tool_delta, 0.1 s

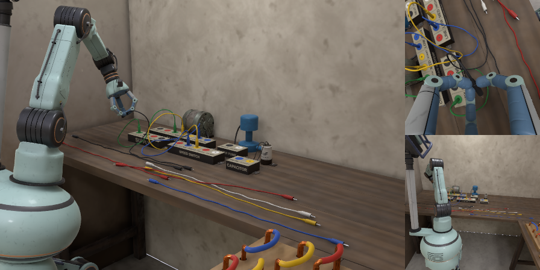R -306 423 1853, 40 87 -28, -91 42 2, 6, tips 0 -9 130, 12 8 132, -9 1 130. Base. Camera 560, 0 26 96, 100 1 0

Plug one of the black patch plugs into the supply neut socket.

R524461526513508499494t500505497i489492492m510499493 B500500500
